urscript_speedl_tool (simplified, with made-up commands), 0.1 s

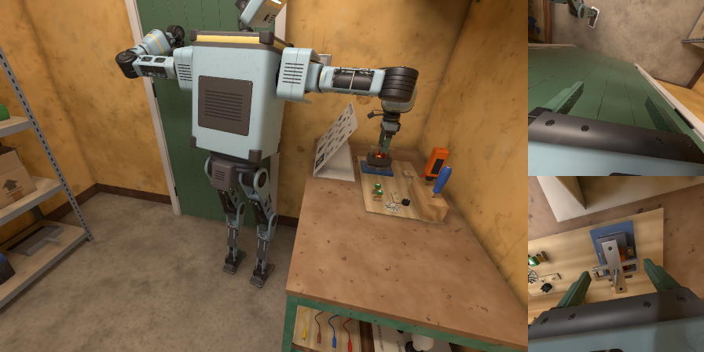R 566 463 1049, 0 100 0, 24 0 97, 94. L -463 234 1483, 0 100 1, -98 0 19, 110. Base. Camera 602, 1 52 85, 100 -1 0

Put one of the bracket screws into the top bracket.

right: speedl(in_tool([-0.002, 0.002, -0.186, 0.00, 0.00, 0.00]), a=5)
right: rq_move(38)
left: speedl(in_tool([0.000, 0.000, 0.000, 0.00, 0.00, 0.00]), a=5)
left: rq_move(0)
set_base([0.000, 0.000, 0.00])
